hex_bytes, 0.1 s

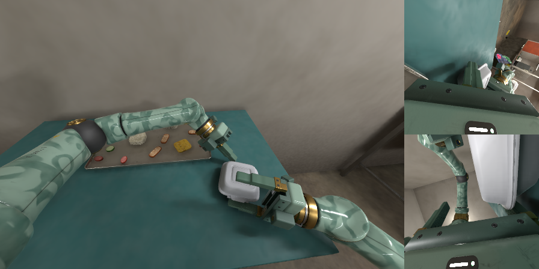R 83 317 152, -96 -1 28, -2 100 -3, 110. L 104 364 293, 68 64 -36, 57 -77 -30, 0. Base. Head 17 41. Camera 400, 0 66 75, 100 0 0

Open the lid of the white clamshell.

7EF8058007F78027EA000800800800800800800FFF800800800800800
